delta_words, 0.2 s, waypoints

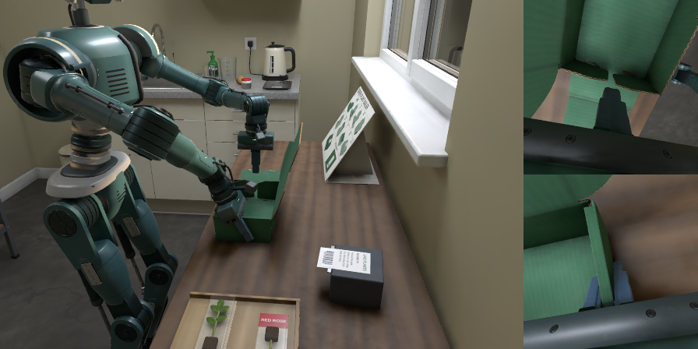R -46 595 916, 44 89 -7, -12 -1 -99, 9. L -28 505 1164, -3 100 -2, -100 -2 7, 0. Base. Camera 618, -1 41 91, 100 2 0

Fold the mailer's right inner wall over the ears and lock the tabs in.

R right 1 down 1 tipaway 1 tipright 1 close 3 L right 2 up 5 away 16 tipnear 3 ccw 9 tipleft 1 B500500500
